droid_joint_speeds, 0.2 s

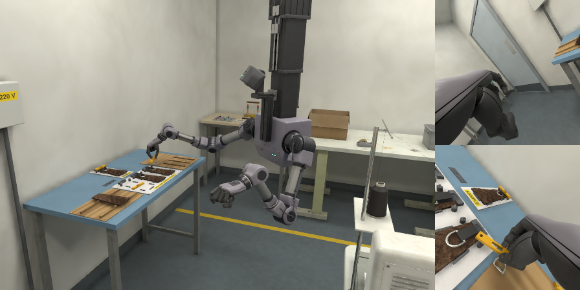R joints 31 52 76 37 -76 15, 543 -670 61, 0 0 -100, 89 -47 0, 11, tips 15 32 125, 21 58 126, 5 58 125, -12 43 56, -28 40 51. L joints 18 11 131 7 -83 7, 548 301 132, 47 0 -88, -88 0 -47, 23, tips 15 -20 108, 23 -72 109, 5 -44 74, -11 -40 66, -27 -37 60. Torso joints 318. Base. Camera 1145 1433 773, -44 -85 -28, -89 46 1

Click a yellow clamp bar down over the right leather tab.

[0.28, -0.55, 0.03, -0.99, -0.36, 0.68, 1.00, 0.000, 0.000, 0.000, 0.000, 0.000, 0.000, 0.000, 0.000, 0.000, 0.000, 0.000, 0.000, 0.000, 0.000, 0.000, 0.00, -0.01, 0.00, -0.01, 0.00, -0.01, 0.76, 0.000, 0.000, 0.000, 0.000, 0.000, 0.000, 0.000, 0.000, 0.000, 0.000, 0.000, 0.000, 0.000, 0.000, 0.000, 0.000, 0.000, 0.000, 0.00]
